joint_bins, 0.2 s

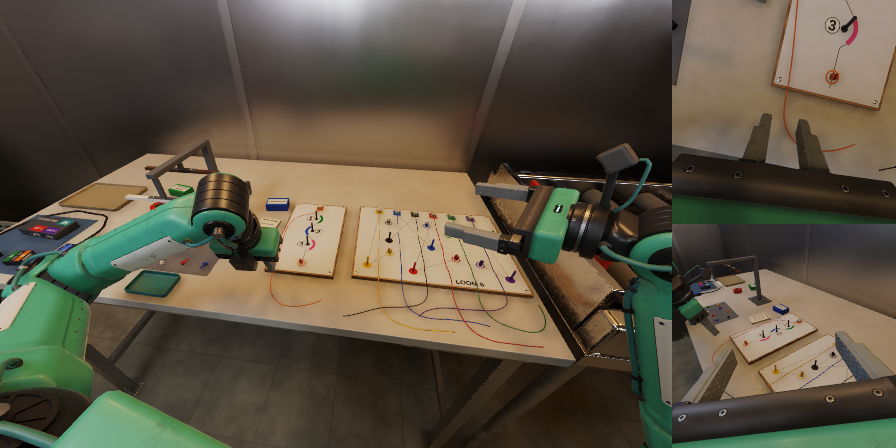R joints 44 25 -16 128 -107 72 -10, 528 -62 244, 41 89 -22, 91 -38 16, 110. L joints 52 60 -37 140 -109 113 78, 436 298 79, 33 9 -94, 25 -97 0, 28. Torso joints 519. Camera 136 29 474, 75 26 -61, 33 -94 0

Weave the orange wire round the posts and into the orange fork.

128 128 128 128 128 128 128 255 130 133 116 125 122 117 126 64 128
